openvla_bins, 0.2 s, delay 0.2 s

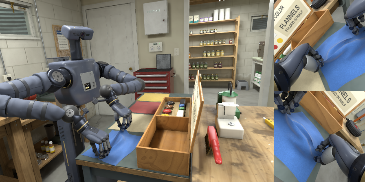R -148 270 745, 11 96 24, 98 -8 -16, 19, tips 14 19 125, 21 51 126, 4 56 127, -12 52 122, -28 53 109. L -70 198 897, 10 97 23, -81 -5 58, 0, tips 16 -32 124, 21 -46 124, 4 -42 123, -13 -47 121, -28 -49 109. Base. Camera 432, -7 -97 -25

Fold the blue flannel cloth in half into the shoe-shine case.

128 128 128 128 128 128 0 130 147 120 127 118 123 128 122 126 128 128 128 128 128 128 128 128 128 128 128 128 0 128 128 128 128 128 128 128 128 128 128 128 128 128 128 128 128 128 128
